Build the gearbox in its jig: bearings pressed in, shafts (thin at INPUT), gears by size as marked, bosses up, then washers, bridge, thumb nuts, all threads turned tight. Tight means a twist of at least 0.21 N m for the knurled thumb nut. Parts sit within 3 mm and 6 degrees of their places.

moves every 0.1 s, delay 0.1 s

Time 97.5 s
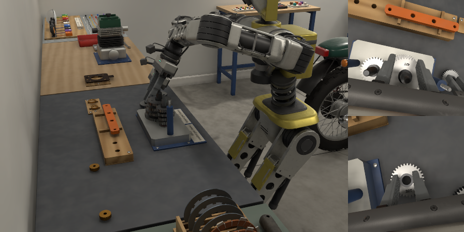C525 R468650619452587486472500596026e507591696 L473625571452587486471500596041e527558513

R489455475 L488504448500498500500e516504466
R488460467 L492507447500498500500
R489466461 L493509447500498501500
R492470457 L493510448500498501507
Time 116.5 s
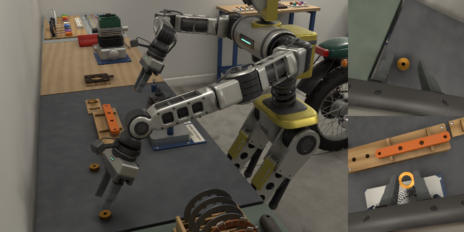C525 R469621571451586486472500596028e489577648 L451647445455587478456500590048e542587484

R543494476
R536500484
R527505492
R515505498
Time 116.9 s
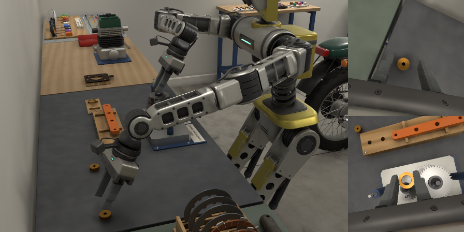C525 R485619562452586486472500596028e490575638 L451647445455587478456500590048e542587484

hold
hold
hold
R499506500
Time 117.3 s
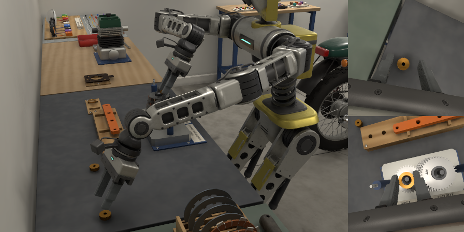C525 R487620562452587485471500596028e490576638 L451647445455587478456500590048e542587484

R499512499
R499514499
R500512500
R500509501
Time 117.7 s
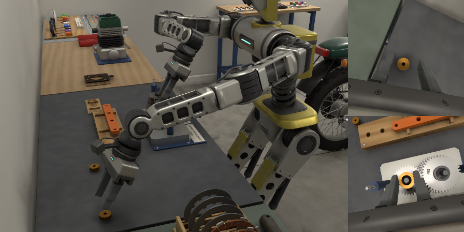C525 R487625561452587486471500596028e489578637 L451647445455587478456500590048e542587484

R500506500
R500504500
R500503500500500500512
R500502500
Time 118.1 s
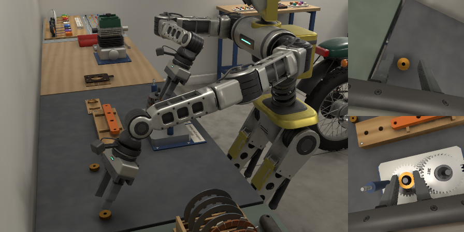C525 R487627561452587486471500596033e489579638 L451647445455587478456500590048e542587484

hold
hold
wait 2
R495489500
R488479501
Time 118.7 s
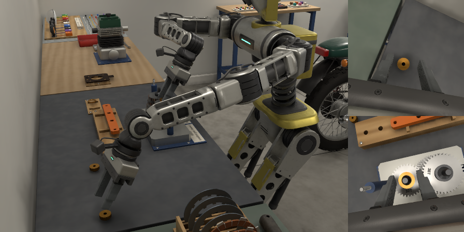C525 R487628561452587486471500596040e489579638 L451647445455587478456500590048e542587484

R474479506
R462488512
R457498522
R459505531
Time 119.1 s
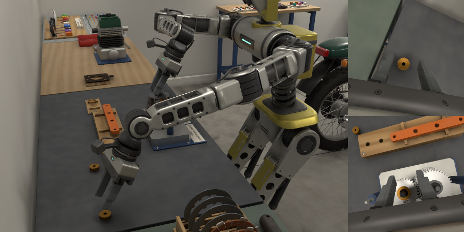C525 R475620565452587486472500596040e489577646 L451647445455587478456500590048e542587484

R461510536
R462513537500501501512
R462515537
R463516537500500500500
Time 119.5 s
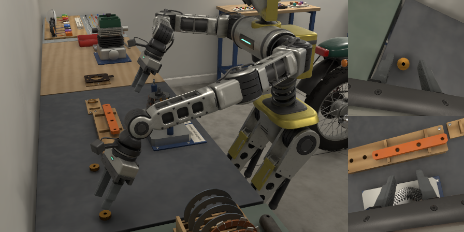C525 R458625580452586486472500596052e490581662 L451647445455587478456500590048e542587484

R463515538e507507530
R463515538e508504528
R463515537
R463515537
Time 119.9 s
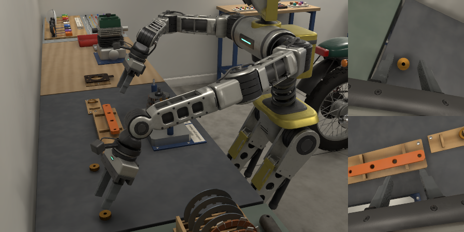C525 R443631597452587486472500596052e493584674 L451647445455586478456500590048e542587484

R463515537
R463515537
R463516537
R463515537500501500500
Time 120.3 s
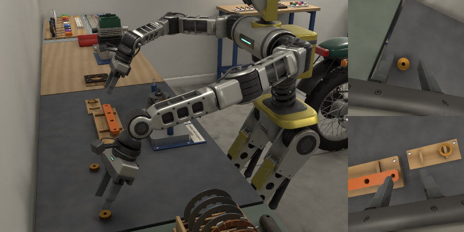C525 R427638613452587486472500596052e496588679 L451647445455587478456500590048e542587484

R464515537
R466514534
R472511528
R479508520
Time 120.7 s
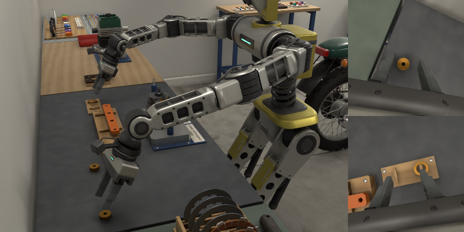C525 R412644628452587486473501596052e496591679 L451647445455587478456500590048e542587484

R489504511
hold
hold
hold
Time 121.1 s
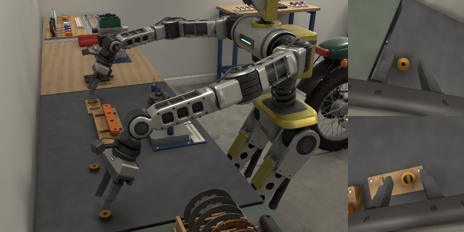C525 R409646632452587486472501596052e496592678 L451647445455587478456500590048e542587484

R500511500
R499522500
R499526500
R500522500
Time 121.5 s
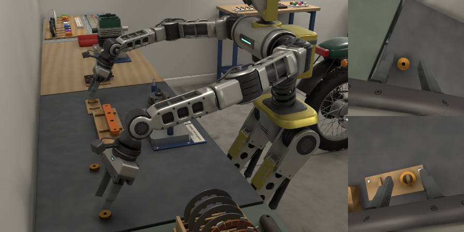C525 R408652632452587486473500596052e495595677 L451647445455587478456500590048e542587484

R500515500
R500508500
hold
R500501500
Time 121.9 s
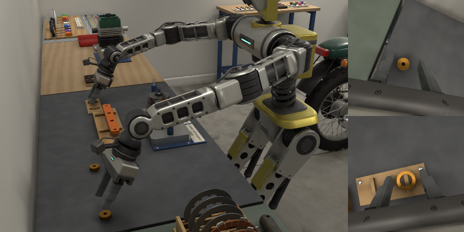C525 R408657632452587486473500596052e495596676 L451647445455587478456500590048e542587484

R500501500500500500478
hold
hold
hold
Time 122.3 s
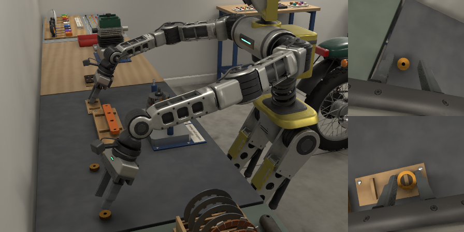C525 R408657632452587486473500596035e495597676 L451647445455587478456500590048e542587484

R500500500500500500494
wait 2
R503488498
R508476494
R518468486e502481511
R528469479e503481512
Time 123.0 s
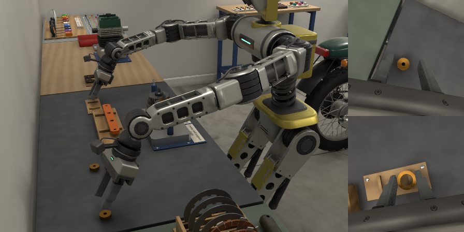C525 R412649629452586486473500596035e496592679 L451648445455587478456500590048e542587484

R535472473
R538475470
R539478469
R540480469
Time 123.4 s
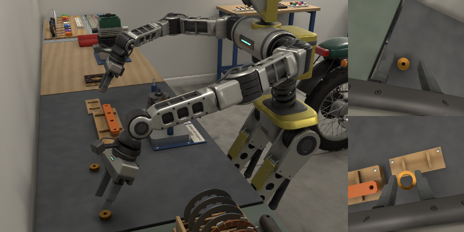C525 R427638617452586486473500596035e497587682 L451647445455587478456500590048e542587484

R540481468500499500500
R540481468
R540481468
R540481468
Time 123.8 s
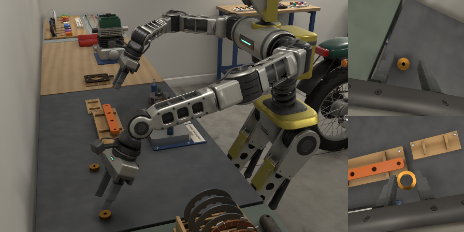C525 R444630603451586486472500596035e495584679 L451647445455587478456500590048e542587484

R539481468
R540481468
R541482468e492486474
R542485470
